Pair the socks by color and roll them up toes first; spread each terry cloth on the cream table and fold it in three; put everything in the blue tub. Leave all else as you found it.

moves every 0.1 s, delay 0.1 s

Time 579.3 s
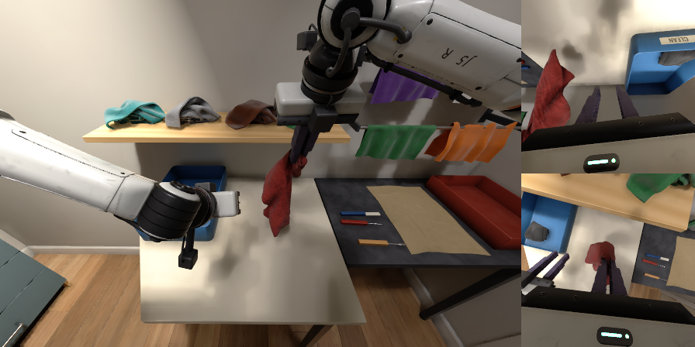C538 R521555336497593537600500509007e592517291 L476592336509572569401513499038e407503285 E500538

L496501495489494491500
L496501495489494491500
L496501496489494490500
L497501496489494490500
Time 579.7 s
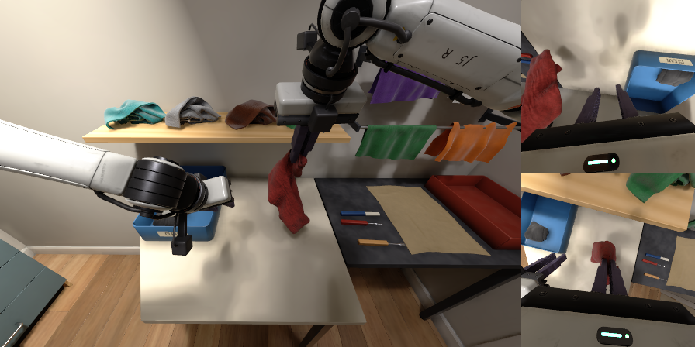C538 R521555336497593537600500509007e592517291 L474593334514581557404526487038e400504281 E500538

L498501496489494491500
L499501496489494491500
L500501497489494490500
L500501497489494491500
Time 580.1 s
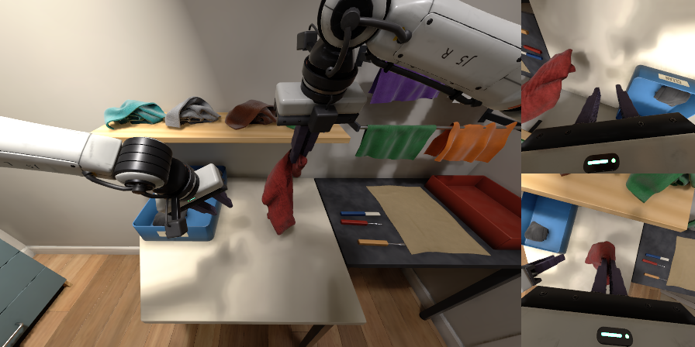C538 R521555336497593537600500509007e592517291 L473593332522587544411537473038e394506277 E500538

L500500497491495493500
L501500498494496494500
L501500499497498497500
hold
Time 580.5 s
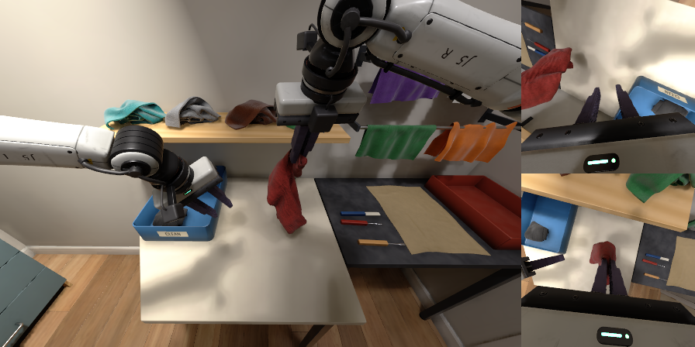C538 R521555336497593537600500509007e592517291 L474593331529589535417542462038e390509276 E500538

hold
hold
hold
hold
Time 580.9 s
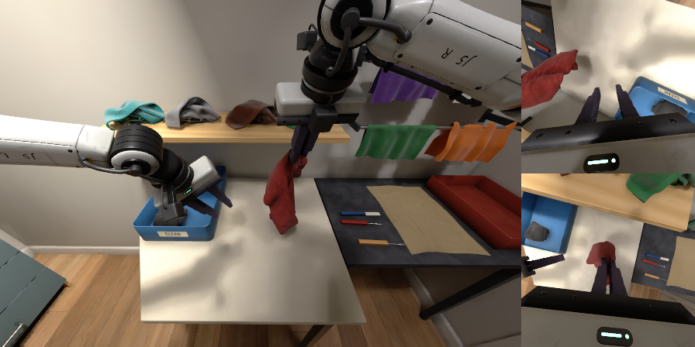C538 R521555336497593537600500509007e592517291 L474593331529589535417542462038e390510276 E500538

hold
hold
hold
hold
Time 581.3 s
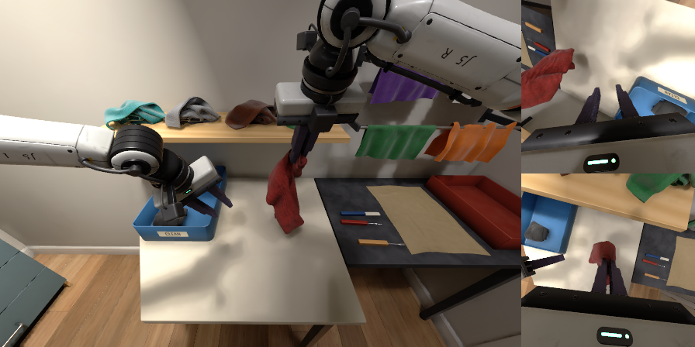C538 R521555336497593537600500509007e592517291 L474593331529589535417541462038e390510276 E500538

hold
hold
hold
hold
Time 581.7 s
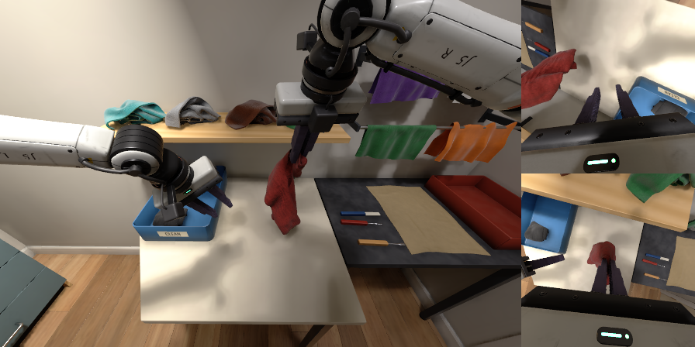C538 R521555336497593537600500509007e592517291 L474593331529589535417541462038e390510276 E500538

hold
hold
hold
hold
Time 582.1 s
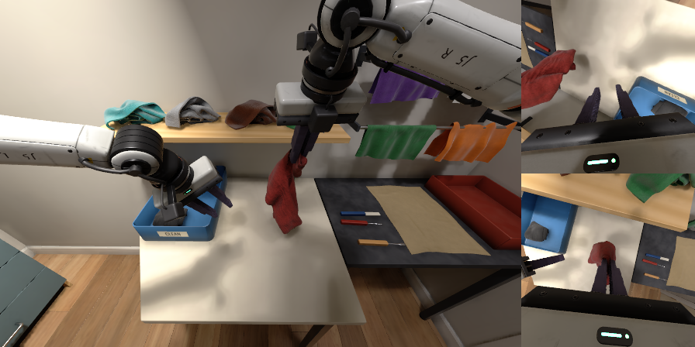C538 R521555336497593537600500509007e592517291 L474593331529589535417541462038e390510276 E500538

hold
hold
hold
hold
